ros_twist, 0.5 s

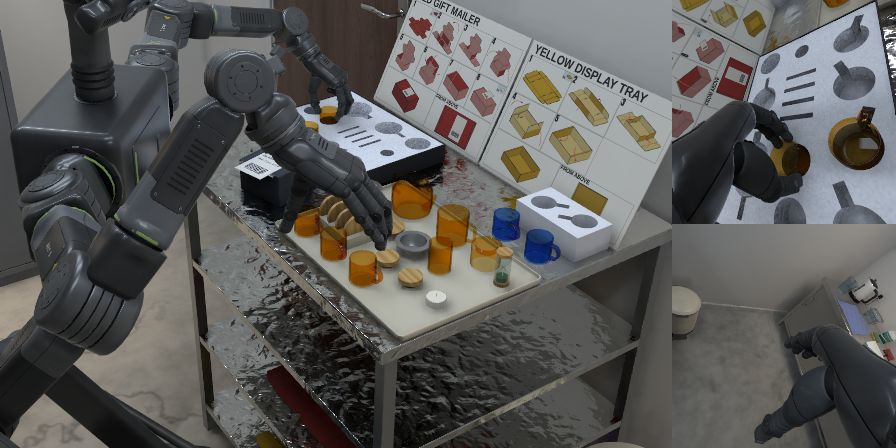R 427 -356 416, 0 0 -100, 100 0 0, 96, tips 15 -12 123, 21 106 124, 4 106 125, -13 107 122, -28 104 102. L 284 697 67, 1 2 -100, -96 29 -1, 39, tips 14 -18 125, 24 -72 125, 6 -72 125, -10 -43 56, -22 -41 51. Base. Camera 550 -1325 1036, -10 84 -53, 99 12 0

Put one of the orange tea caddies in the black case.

right_twist: {linear: {x: 0.000, y: 0.000, z: 0.000}, angular: {x: 0.00, y: 0.00, z: 0.00}}
right_gripper: {position: 0.096}
right_thumb: {thumb_x: 0.000, thumb_y: 0.000, thumb_z: 0.000}
right_index: {index_x: 0.000, index_y: 0.000, index_z: 0.000}
right_middle: {middle_x: 0.000, middle_y: 0.000, middle_z: 0.000}
right_ring: {ring_x: 0.000, ring_y: 0.000, ring_z: 0.000}
right_little: {little_x: 0.000, little_y: 0.000, little_z: 0.000}
left_twist: {linear: {x: 0.000, y: -0.001, z: 0.009}, angular: {x: 0.00, y: 0.00, z: 0.00}}
left_gripper: {position: 0.056}
left_thumb: {thumb_x: 0.003, thumb_y: 0.018, thumb_z: 0.000}
left_index: {index_x: 0.000, index_y: -0.024, index_z: 0.000}
left_middle: {middle_x: 0.000, middle_y: -0.022, middle_z: 0.000}
left_ring: {ring_x: 0.001, ring_y: 0.004, ring_z: 0.008}
left_little: {little_x: -0.001, little_y: 0.002, little_z: 0.006}
cmd_vel: {linear: {x: 0.000, y: 0.000}, angular: {z: 0.000}}
